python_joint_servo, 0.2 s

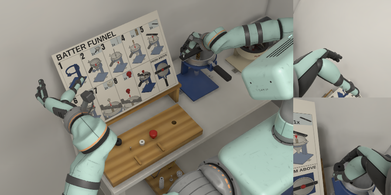R joints 72 60 -75 103 55 -74 150, 595 -192 243, 39 42 -82, 74 -67 0, 12, tips 13 22 104, 13 56 105, 5 38 53. L joints 3 76 38 140 72 -79 165, 413 349 551, 82 -57 -5, -56 -82 14, 81, tips 13 10 103, 18 -89 104, 3 -89 105. Torso joints 328. Base. Camera -239 542 1230, 55 -37 -75, -57 -82 -1
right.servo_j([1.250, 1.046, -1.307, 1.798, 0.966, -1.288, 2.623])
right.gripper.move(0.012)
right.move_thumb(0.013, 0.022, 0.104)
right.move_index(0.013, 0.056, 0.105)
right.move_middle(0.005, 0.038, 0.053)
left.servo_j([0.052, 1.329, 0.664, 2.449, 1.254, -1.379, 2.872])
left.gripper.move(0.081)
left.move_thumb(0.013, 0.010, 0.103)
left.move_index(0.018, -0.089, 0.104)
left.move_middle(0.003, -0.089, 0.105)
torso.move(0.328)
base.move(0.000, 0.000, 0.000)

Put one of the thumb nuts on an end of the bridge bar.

right.servo_j([1.240, 1.045, -1.308, 1.788, 0.950, -1.273, 2.617])
right.gripper.move(0.000)
right.move_thumb(0.014, 0.031, 0.102)
right.move_index(0.014, 0.045, 0.102)
right.move_middle(0.005, 0.037, 0.054)
left.servo_j([0.052, 1.328, 0.666, 2.449, 1.255, -1.379, 2.872])
